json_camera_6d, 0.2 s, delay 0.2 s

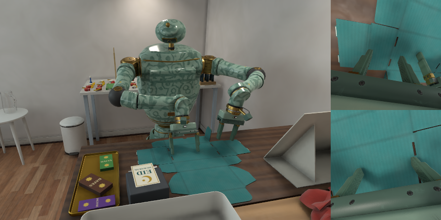R 89 181 970, 9 99 -6, -98 7 -20, 107. L 272 123 982, -20 94 29, -96 -12 -26, 58. Base. Camera 518, 0 -94 -34
{"right": {"position": [0.089, 0.181, 0.970], "rotation": [0.195, -0.075, -0.978, -0.977, 0.075, -0.201], "gripper": 0.107}, "left": {"position": [0.272, 0.123, 0.982], "rotation": [0.210, 0.329, -0.921, -0.958, -0.119, -0.261], "gripper": 0.058}, "base": [0.000, 0.000, 0.000]}

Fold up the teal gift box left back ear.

{"right": {"position": [0.089, 0.195, 0.975], "rotation": [0.191, -0.057, -0.980, -0.979, 0.068, -0.194], "gripper": 0.107}, "left": {"position": [0.297, 0.177, 0.932], "rotation": [0.209, 0.328, -0.921, -0.975, 0.001, -0.221], "gripper": 0.058}, "base": [0.000, 0.000, -0.001]}
